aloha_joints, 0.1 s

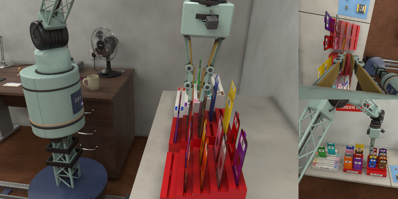R joints 33 40 81 0 62 57, 751 -470 271, -4 2 -100, -100 -1 4, 18. Torso joints 163. Base. Camera 731 -1137 535, -16 90 -40, 99 17 0
[0.575, 0.693, 1.417, -0.009, 1.078, 0.991, 0.10, 0.163, 0.000, 0.000, 0.000]

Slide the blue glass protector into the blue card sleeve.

[0.602, 0.733, 1.428, -0.024, 1.015, 0.973, 0.10, 0.163, 0.000, 0.000, 0.000]
